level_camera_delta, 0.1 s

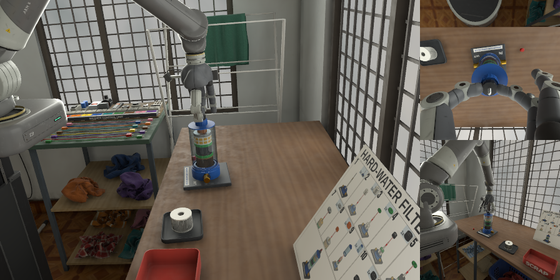R -59 378 1109, 0 100 0, 12 0 99, 25, tips 0 -26 157, 30 95 176, 0 22 160, -30 95 176. Base. Camera 1437, -3 38 92, 100 8 0

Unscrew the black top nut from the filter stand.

R500500500500448500485t500506497i500500500m500487494r500501500 B500500500
